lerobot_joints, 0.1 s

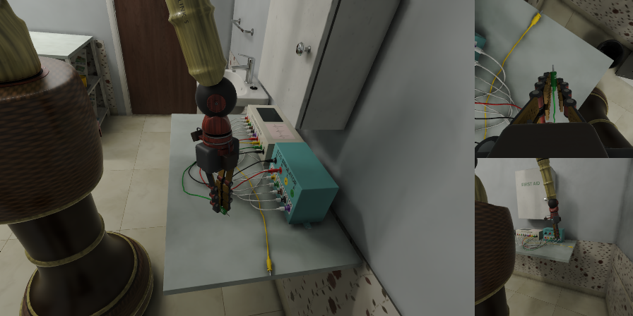R joints 44 33 35 91 -19 14 50, 426 -408 138, 3 -14 -99, -97 -25 0, 11. Torso joints 381. Base. Camera 207 -769 604, 46 66 -60, 86 -50 11
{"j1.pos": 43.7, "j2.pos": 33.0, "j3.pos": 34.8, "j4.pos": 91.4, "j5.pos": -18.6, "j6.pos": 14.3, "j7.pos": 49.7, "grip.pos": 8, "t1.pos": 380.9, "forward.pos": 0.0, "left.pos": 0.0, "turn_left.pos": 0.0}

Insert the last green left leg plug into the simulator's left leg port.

{"j1.pos": 40.9, "j2.pos": 38.8, "j3.pos": 27.3, "j4.pos": 88.5, "j5.pos": -5.2, "j6.pos": 17.4, "j7.pos": 16.7, "grip.pos": 0, "t1.pos": 380.8, "forward.pos": 0.0, "left.pos": 0.0, "turn_left.pos": 0.0}
